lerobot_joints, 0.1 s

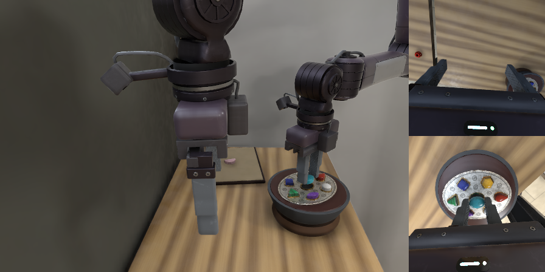R joints -16 12 -36 115 0 -95 89, 295 -56 111, 0 0 -100, -78 -62 0, 28. L joints 100 40 -114 99 -72 5 148, 486 194 259, 0 0 -100, 0 -100 0, 110. Torso joints 945. Base. Camera 458 473 461, 10 -90 -42, -99 -8 -7
{"right_j1.pos": -15.7, "right_j2.pos": 12.0, "right_j3.pos": -35.8, "right_j4.pos": 115.1, "right_j5.pos": 0.1, "right_j6.pos": -95.3, "right_j7.pos": 89.1, "right_grip.pos": 26, "left_j1.pos": 100.4, "left_j2.pos": 40.1, "left_j3.pos": -114.0, "left_j4.pos": 98.8, "left_j5.pos": -71.7, "left_j6.pos": 5.2, "left_j7.pos": 147.9, "left_grip.pos": 100, "t1.pos": 944.9, "forward.pos": 0.0, "left.pos": 0.0, "turn_left.pos": 0.0}

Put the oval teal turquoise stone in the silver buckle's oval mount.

{"right_j1.pos": -15.7, "right_j2.pos": 12.0, "right_j3.pos": -35.9, "right_j4.pos": 114.3, "right_j5.pos": 0.2, "right_j6.pos": -94.5, "right_j7.pos": 89.0, "right_grip.pos": 0, "left_j1.pos": 100.4, "left_j2.pos": 40.1, "left_j3.pos": -114.0, "left_j4.pos": 98.8, "left_j5.pos": -71.7, "left_j6.pos": 5.2, "left_j7.pos": 147.9, "left_grip.pos": 100, "t1.pos": 944.9, "forward.pos": 0.0, "left.pos": 0.0, "turn_left.pos": 0.0}
